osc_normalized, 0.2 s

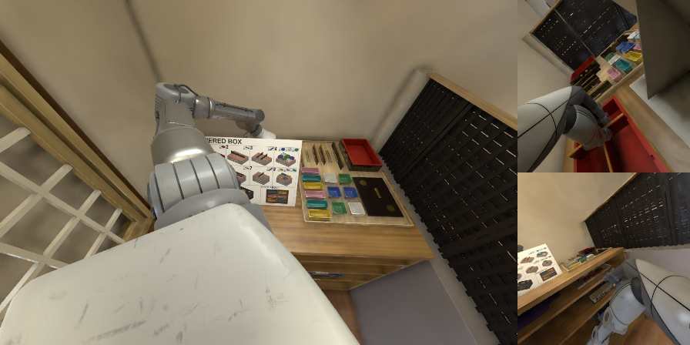R 138 -165 56, 0 85 -52, 99 8 14, 104, tips 9 -10 133, 25 112 135, 6 113 135, -11 113 131. L 443 680 64, 9 4 -100, -88 47 -6, 0, tips 17 -42 134, 25 -58 135, 7 -57 135, -11 -46 60. Base. Head 64 48. Camera 84 73 697, 29 60 -75, 90 -43 0

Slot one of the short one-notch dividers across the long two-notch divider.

[0.000, 0.000, 0.000, 0.000, 0.000, 0.000, -1.00, 0.000, 0.000, 0.000, 0.000, 0.000, 0.000, 0.000, 0.000, 0.000, 0.000, 0.000, 0.000, 0.005, -0.001, -0.048, 0.000, 0.000, 0.000, 1.00, 0.000, 0.000, 0.000, 0.000, 0.000, 0.000, 0.000, 0.000, 0.000, 0.000, 0.000, 0.000, 0.000, 0.000, 0.000, 0.000, 0.000]
